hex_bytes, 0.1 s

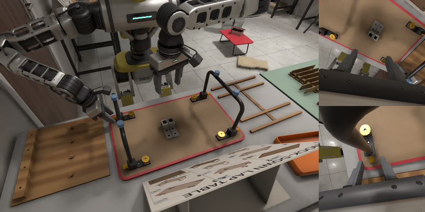R -210 545 467, 40 91 14, 33 0 -95, 40. L 22 365 447, -2 100 4, -82 0 -57, 68. Base. Camera 591, -1 72 69, 100 2 0

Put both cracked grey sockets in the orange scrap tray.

7F885F723800800800A2081580386B7B87B25D7622800800800
